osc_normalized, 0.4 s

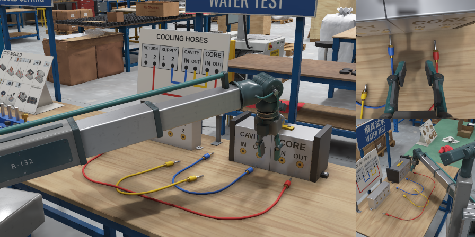R 697 615 102, 6 22 -97, 95 -30 -1, 40. Base. Camera 812 -577 610, -31 90 -32, 95 32 -1

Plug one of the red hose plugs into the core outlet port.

[0.260, -0.143, -0.096, 0.038, -0.010, 0.164, 0.17, 0.000, 0.000, 0.000]
